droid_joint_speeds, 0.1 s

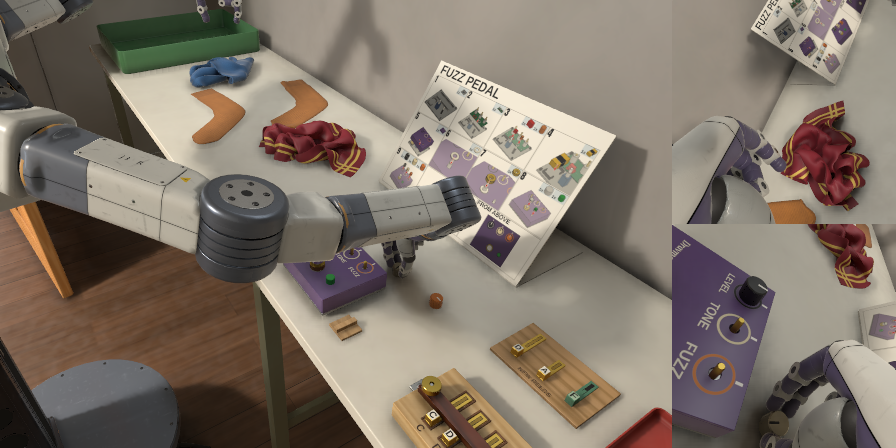R joints 70 57 -81 52 124 -73 -89, 588 -440 22, 0 0 -100, 28 96 0, 18, tips 15 28 124, 24 59 126, 7 62 125, -10 40 66, -21 39 60. L joints 88 45 -57 93 89 -84 2, 583 179 326, 0 -1 -100, -70 71 -1, 36, tips 15 -12 125, 14 -82 125, 6 -44 74, -10 -40 66, -22 -39 60. Torso joints 651. Base. Camera 73 -919 627, 49 64 -60, 80 -60 1

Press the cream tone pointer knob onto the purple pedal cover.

[0.01, 0.06, 0.00, 0.11, -0.01, 0.07, 0.12, 1.00, 0.009, 0.085, -0.040, 0.000, -0.043, -0.019, 0.000, -0.034, -0.022, 0.000, -0.001, -0.026, 0.000, 0.000, -0.020, 0.00, 0.01, 0.00, 0.01, 0.00, 0.00, 0.00, 0.62, 0.000, 0.000, 0.000, 0.000, 0.000, 0.000, 0.000, 0.000, 0.000, 0.000, 0.000, 0.000, 0.000, 0.000, 0.000, 0.000, 0.000, 0.000, 0.00]
